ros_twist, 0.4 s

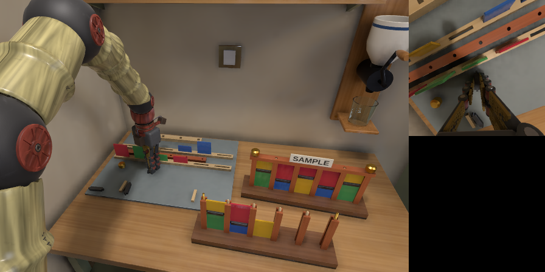R 526 411 848, 0 0 -100, 13 -99 0, 13. Base. Camera 119 -228 1490, 61 55 -57, 66 -75 -2

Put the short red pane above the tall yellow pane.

twist: {linear: {x: 0.001, y: -0.034, z: 0.099}, angular: {x: 0.00, y: -0.01, z: -0.07}}
gripper: {position: 0.007}
cmd_vel: {linear: {x: 0.000, y: 0.000}, angular: {z: 0.000}}
